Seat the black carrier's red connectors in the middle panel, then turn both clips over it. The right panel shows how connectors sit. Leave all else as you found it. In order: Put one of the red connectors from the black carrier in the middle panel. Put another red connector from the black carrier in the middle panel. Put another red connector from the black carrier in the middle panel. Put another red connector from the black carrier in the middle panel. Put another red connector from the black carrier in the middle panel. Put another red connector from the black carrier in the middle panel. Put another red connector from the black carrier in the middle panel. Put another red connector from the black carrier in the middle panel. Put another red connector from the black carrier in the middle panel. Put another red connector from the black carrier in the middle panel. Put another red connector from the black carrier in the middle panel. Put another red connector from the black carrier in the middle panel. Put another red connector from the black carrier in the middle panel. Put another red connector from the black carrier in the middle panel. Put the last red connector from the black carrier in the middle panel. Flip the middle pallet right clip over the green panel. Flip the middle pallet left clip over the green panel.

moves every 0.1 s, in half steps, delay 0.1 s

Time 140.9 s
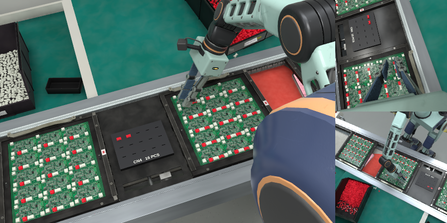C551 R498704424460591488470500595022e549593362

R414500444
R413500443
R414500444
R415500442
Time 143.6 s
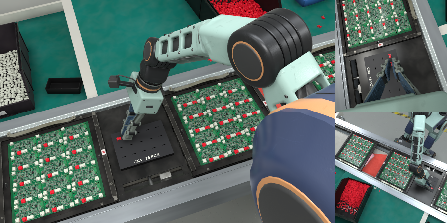C551 R460708400460591488470500595008e531593352

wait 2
R500492500
R502486501
R509484505
R521486511499500502500
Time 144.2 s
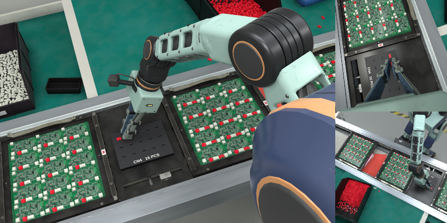C551 R461706400460591488470500595008e532592351

R540488522
R558490532499500502500
R572496539498500504500
R580498546498500504500
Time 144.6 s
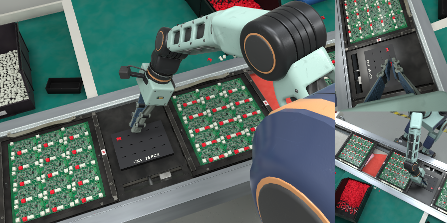C551 R471704406459590487470500595008e539590354

R584500550498500504500
R585500549498500504500
R587502550498500504500
R585500549
